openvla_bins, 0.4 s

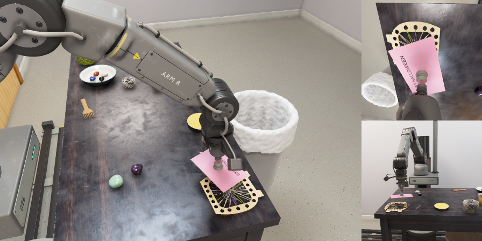R 91 113 707, 10 76 64, -86 39 -33, 0. Base. Camera 596, -1 -78 -63

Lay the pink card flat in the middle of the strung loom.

148 166 137 126 154 171 0 128 128 128
